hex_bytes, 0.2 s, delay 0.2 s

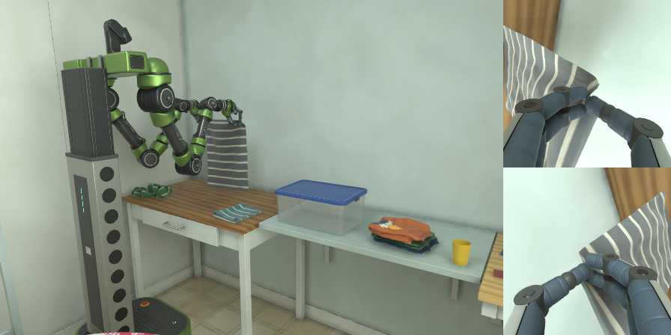R -73 153 2072, 48 67 56, -63 71 -31, 0, tips 0 -4 141, 12 6 144, -12 7 145. L -284 153 2255, 49 67 56, 28 -72 63, 0, tips 0 7 141, 12 -8 144, -12 -7 144. Base. Camera 1400, 0 20 98, 100 2 0

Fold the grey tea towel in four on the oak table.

7FB7FF8008077FB804FFF800800800800800800800800800800800800800800800FFE800800800800800800800800800800800800
